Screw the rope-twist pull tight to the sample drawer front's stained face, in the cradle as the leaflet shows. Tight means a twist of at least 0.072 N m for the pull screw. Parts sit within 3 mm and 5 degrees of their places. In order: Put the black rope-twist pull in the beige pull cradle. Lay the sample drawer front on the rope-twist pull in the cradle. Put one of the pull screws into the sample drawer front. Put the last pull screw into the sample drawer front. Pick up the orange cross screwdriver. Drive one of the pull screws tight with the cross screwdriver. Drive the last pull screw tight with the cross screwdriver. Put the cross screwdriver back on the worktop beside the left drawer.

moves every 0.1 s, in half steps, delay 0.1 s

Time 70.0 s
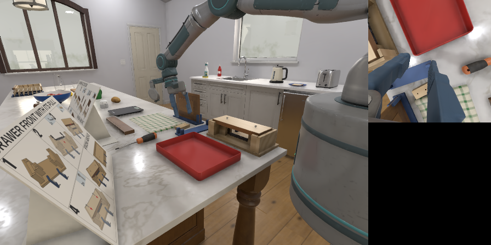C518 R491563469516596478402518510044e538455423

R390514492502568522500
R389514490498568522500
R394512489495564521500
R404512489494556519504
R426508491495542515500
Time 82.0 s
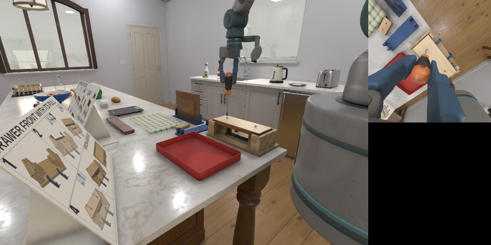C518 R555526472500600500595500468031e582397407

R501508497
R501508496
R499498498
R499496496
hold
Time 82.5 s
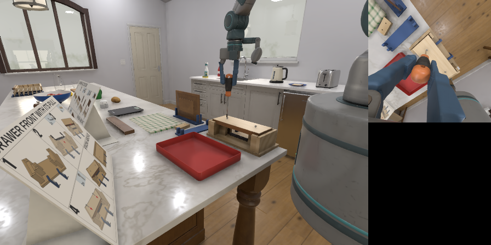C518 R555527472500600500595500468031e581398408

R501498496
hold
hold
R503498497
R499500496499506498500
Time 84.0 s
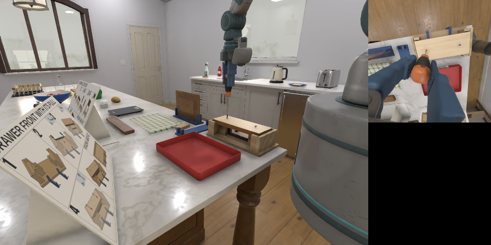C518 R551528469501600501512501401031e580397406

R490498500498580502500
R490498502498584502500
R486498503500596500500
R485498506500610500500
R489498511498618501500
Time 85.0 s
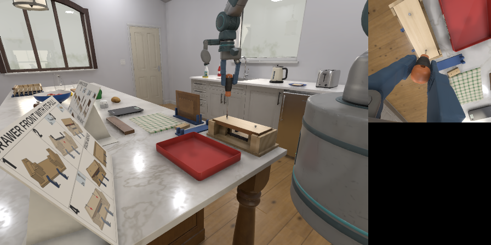C518 R547527474500600500401500515031e577400410

R511500511501618502500
R511500505503620501500
R513498501503620500500
R514498500502620501500
R517498500499620502500
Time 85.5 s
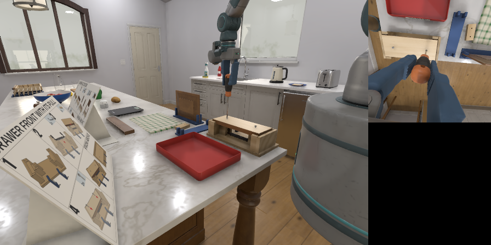C518 R550528477501600500466500594031e578401411

R517498496500610502500
R508498495500570500500
R503498495500528500500
hold
hold
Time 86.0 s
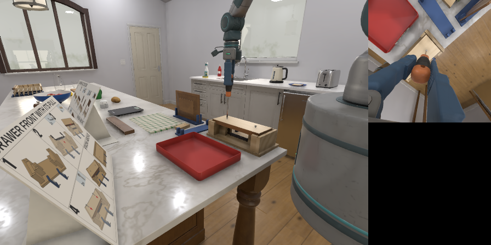C518 R553528477500600500539500592031e580401411

R498490496501490502500
R497484497501474502500
R491486499500438500500
R485492501500404500500
R481496498500386500500
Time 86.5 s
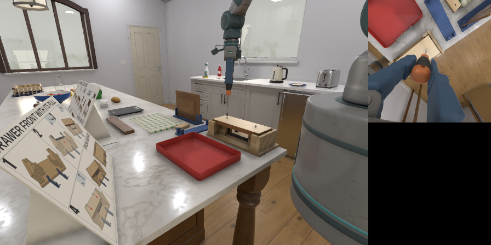C518 R552526477500600500519500598031e580400410

R484498492500382502500
R485498486500382502500
R489496482501382503500
R490496480502382501500
R491496481500382500500
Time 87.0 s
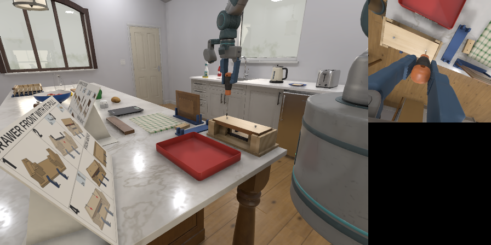C518 R548526476500600500424500565031e578400409

R495496482498380501500
R499498482498380501500
R503498480500382500500
R507496481500382500500
R509496482500380500500
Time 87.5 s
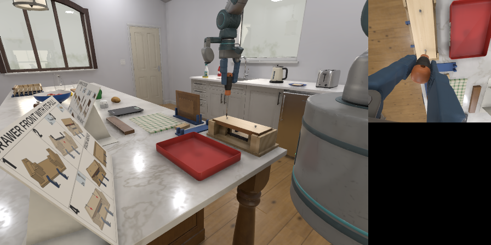C518 R547526472499600500407499465031e578398407

R512498484500380500500
R514496489500382500500
R515496493499382498500
R516496496499380498500
R518498497500380500500
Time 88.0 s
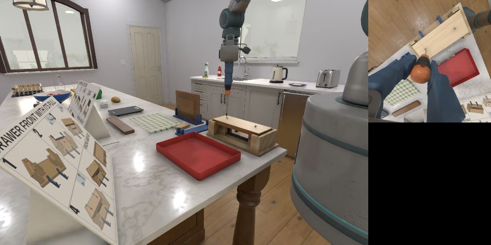C518 R550526469500600500486500401031e579397406

R516498501500382500500
R515498505500382500500
R513498509500380500500
R509496511500388500500
R506496508500430500500
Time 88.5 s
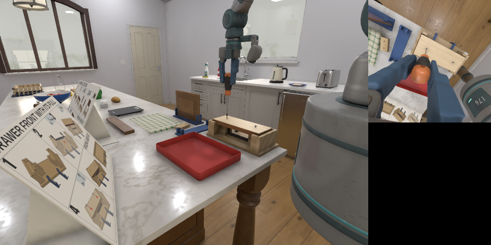C518 R554526470500600500581499441031e581397406

R502496499502472499500
hold
hold
hold
hold
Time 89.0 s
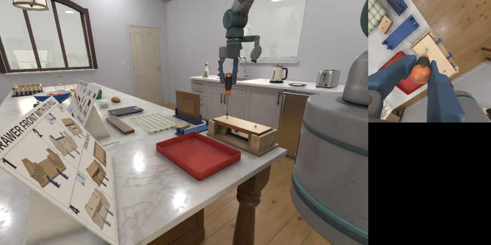C518 R554526471501600500595499470031e581397407

R506498504499500503500
R506500506
R506506504
R499510496502508499500
R494508489502548499500
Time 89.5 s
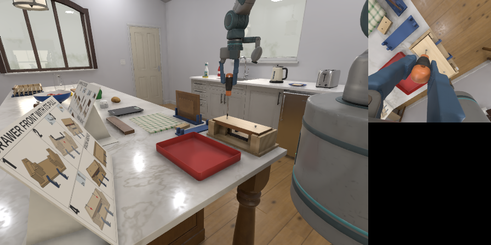C518 R555527473500600500595500469031e582398408

R493502486500592500500
R489500486500614500500
R484498489500620500500
R481498491500620500500
R480498496500620500500
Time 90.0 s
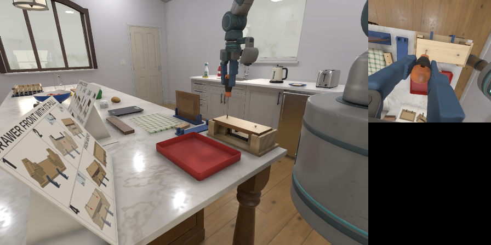C518 R552528470501600500538499408031e580398407

R484498498501620502500
R484498501502620502500
R484498504502620502500
R487498505503620503500
R491498511502620503500
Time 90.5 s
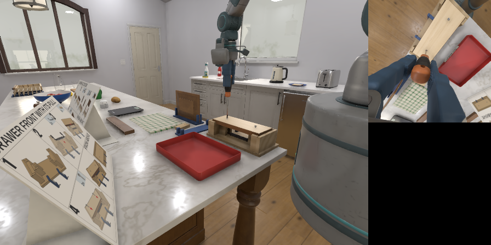C518 R548528471501600499436500423031e578399408

R493498513503620503500
R493498515502620501500
R497498514504620501500
R505498513504620502500
R508498515502622502500
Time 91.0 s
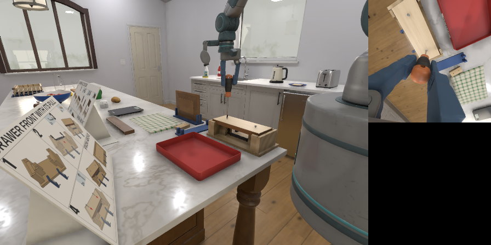C518 R547528475501600499402501520031e577401410

R511498513503622501500
R512498509503620501500
R517498506503620500500
R516498501503620499500
R516498498503620499500
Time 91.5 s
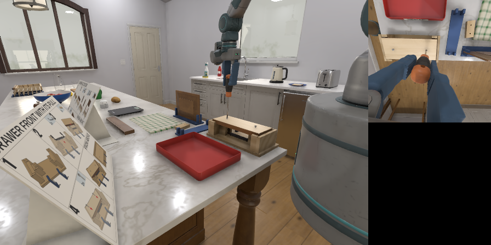C518 R551528478499600499473501596031e579402412

R515498494502612498500
R510498493502572500500
R503498495502528500500
hold
hold
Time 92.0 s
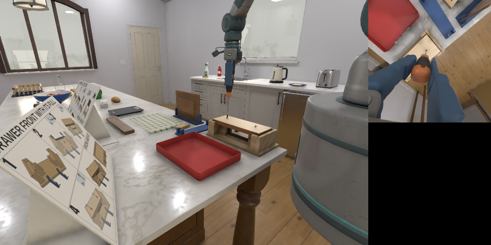C518 R553528477500600500536500593031e580400411

R500490500500490500500
R496484501500474500500
R492484501500438500500
R486492496500404500500
R483496493500388500500
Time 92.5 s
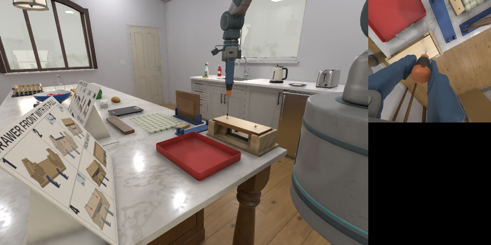C518 R552526478500600500506500600031e580400411

R484498491500384502500
R486498488500384502500
R487498485499382502500
R488496480500382500500
R492496478500382500500
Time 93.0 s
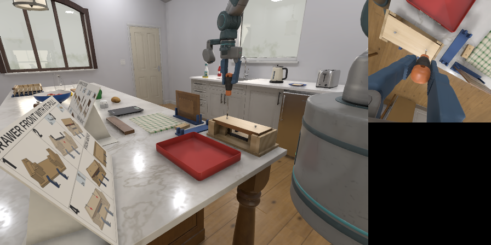C518 R548526476500600500416500554031e578400410

R495496478500384500500
R499496482498384501500
R503496482498382500500
R508496485498382502500
R513498483499382502500
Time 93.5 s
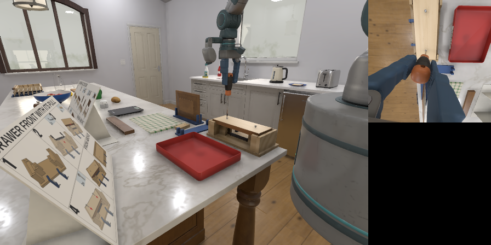C518 R547526471500600500411500454031e578398408

R513498484500382500500
R514496489500382500500
R516496492500382500500
R518498496500382500500
R518498499500382500500
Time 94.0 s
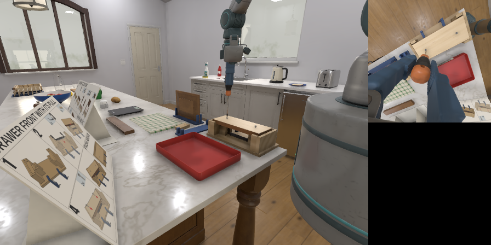C518 R551526469500600499497499400031e580397406

R516496503500382500500
R513496506500382500500
R511496508500382500500
R511498509502390501500
R505498504503430500500
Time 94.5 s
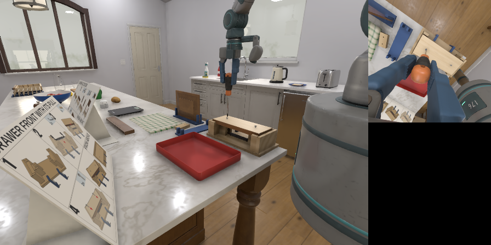C518 R555526471500600499586499449031e581397407

R502496499502472499500
hold
hold
R498500501
R499500503
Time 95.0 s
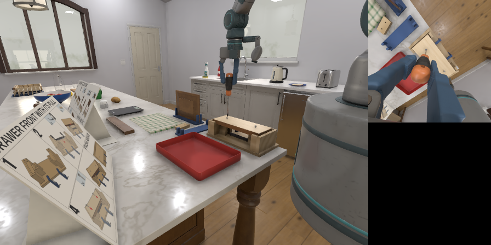C518 R555526472501600500595499468031e582397407

R498506501
R501510497501508502500
R499508490501548502500
R493502488500592500500
R488500486500614500500
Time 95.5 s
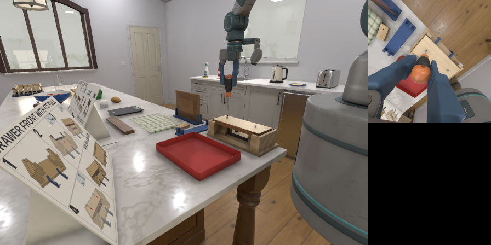C518 R555528472500600500585500448031e581398408

R483500488500620500500
R481500492500620500500
R480500494500620500500
R484500498501620502500
R484500501502620502500
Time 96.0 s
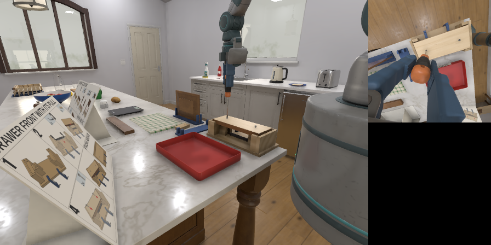C518 R550528470502600499495499400031e579398408

R484500503502620502500
R487500510501620502500
R490500510502620503500
R493500513503620503500
R497500512503620502500
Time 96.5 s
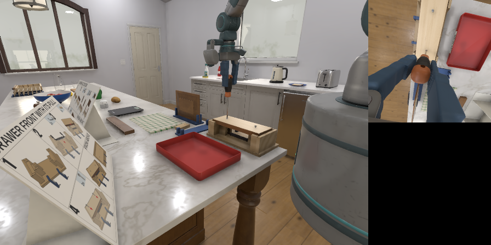C518 R547528472501600499409500458031e577400409

R499500516502622501500
R502500516502622500500
R508500513502620502500
R510500509504620501500
R513500506504620500500
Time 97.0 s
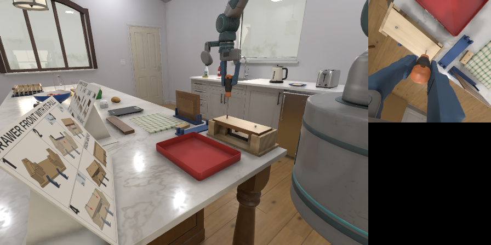C518 R548528477500600499421501561031e577402411

R515500504503620500500
R519500503502622501500
R516500498503622499500
R515500494502612498500
R508500493502572498500
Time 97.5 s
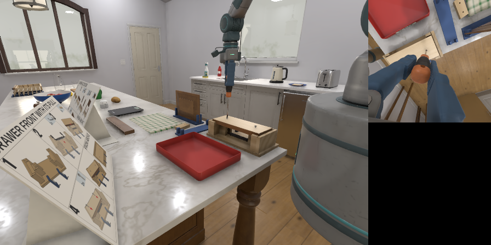C518 R552528478500600500517500599031e580401412

hold
R501500497500504500500
hold
hold
R498492496502490499500
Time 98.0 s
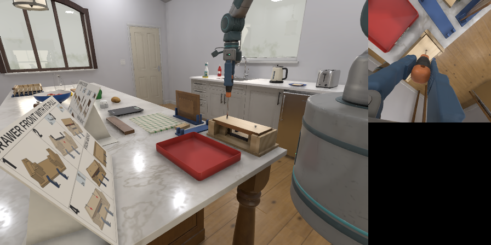C518 R553528478500600500538500593031e580401412

R497486497502474499500
R491486499500438500500
R487492498500402500500
R487496494500384502500
R486496492500382502500
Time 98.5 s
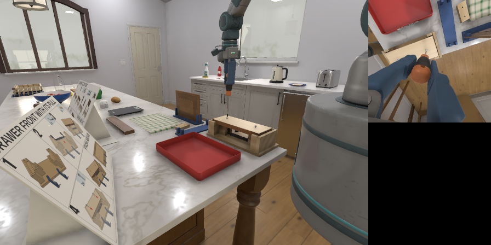C518 R551527478500600501486500599031e579400411

R487496487500382502500
R484496481500382500500
R488498480500382500500
R493496482498382501500
R497496481498382501500
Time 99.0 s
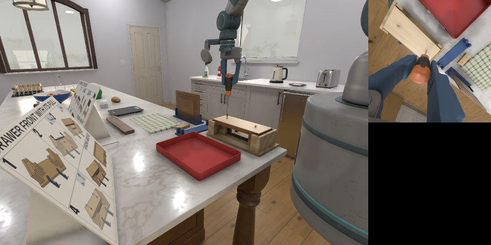C518 R547527474500600501407500536031e578400409

R499496482498382501500
R503498480500382500500
R507498483500382500500
R511498483500382500500
R513496484500382500500
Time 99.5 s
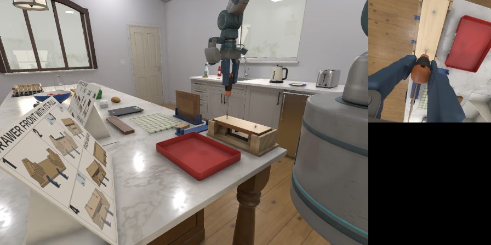C518 R548527470500600500423500436031e578398407

R514496489500382500500
R515496493499382498500
R516498496499382498500
R518498500500380500500
R516496503500380500500
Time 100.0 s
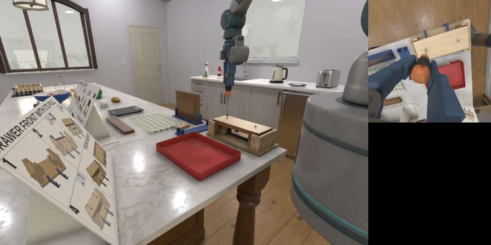C518 R552527469500600500519499402031e580397406

R515496507500382500500
R511498509500382500500
R509498511500390500500
R506496508500428500500
hold
